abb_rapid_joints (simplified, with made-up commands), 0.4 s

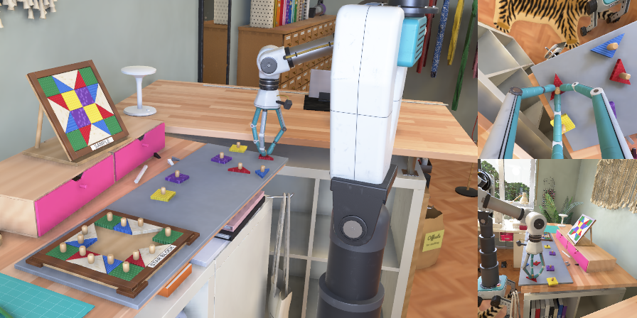R joints 47 90 -68 107 82 -70 -19, 414 -603 32, 0 0 -100, 79 61 0, 11, tips 0 -12 200, 11 6 199, -10 6 200. Torso joints 500. Base. Camera -98 801 572, 37 -86 -36, -91 -41 4
MoveAbsJ [47.4,89.9,-67.9,106.6,82.4,-70.1,-19.4], v10, fine, tool0;
g_MoveTo 11.3;
Set_thumb [0.0,-11.7,199.6];
Set_index [10.7,6.2,199.3];
Set_middle [-10.2,6.4,199.6];
Set_torso [499.6];
Set_base [0.0,0.0,0.0];

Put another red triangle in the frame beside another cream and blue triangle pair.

MoveAbsJ [47.3,89.8,-67.9,106.7,82.2,-70.0,-19.3], v10, fine, tool0;
g_MoveTo 0.0;
Set_thumb [0.0,4.8,192.9];
Set_index [-9.2,-5.5,190.5];
Set_middle [9.7,-5.3,190.2];
Set_base [-0.2,-0.2,0.0];
